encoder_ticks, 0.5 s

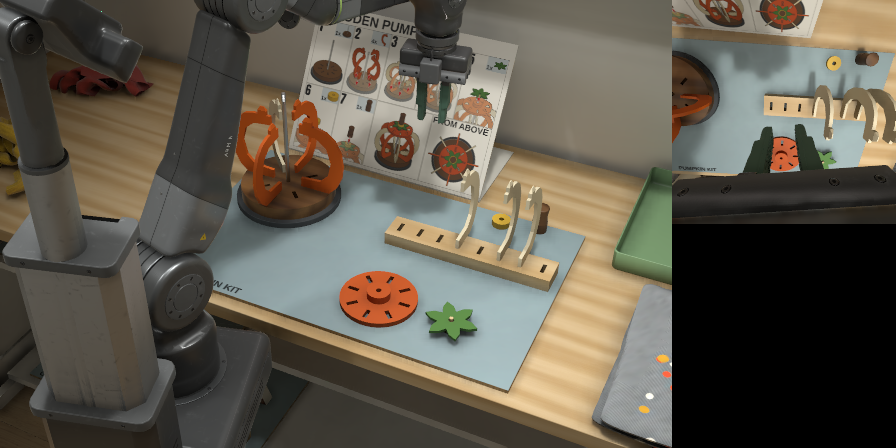R joints 32 34 64 0 84 -25, 483 -344 256, -3 1 -100, -12 -99 -1, 24. Torso joints 413. Camera -962 -487 1137, 77 17 -61, 20 -98 -2
2413,2433,2777,2044,3005,1764,24,413

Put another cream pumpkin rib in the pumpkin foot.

2501,2507,2766,2034,2948,1773,24,414
